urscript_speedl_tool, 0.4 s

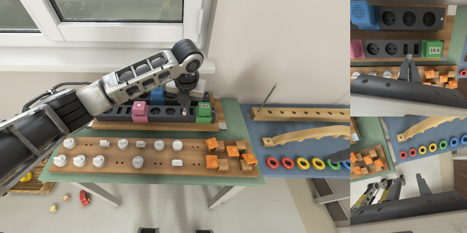R 398 334 141, 1 98 17, 100 0 -3, 40. L 36 394 361, 4 99 17, 97 0 -24, 5. Base. Head 2 52. Camera 540, 0 78 62, 100 0 0

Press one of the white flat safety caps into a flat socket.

speedl(in_tool([0.000, 0.000, 0.000, 0.00, 0.00, 0.00]), a=5) # right
rq_move(162) # right
speedl(in_tool([0.048, -0.028, 0.043, 0.08, 0.00, -0.47]), a=5) # left
rq_move(255) # left
set_base([0.000, 0.000, 0.000])
set_head([0.00, 0.00])
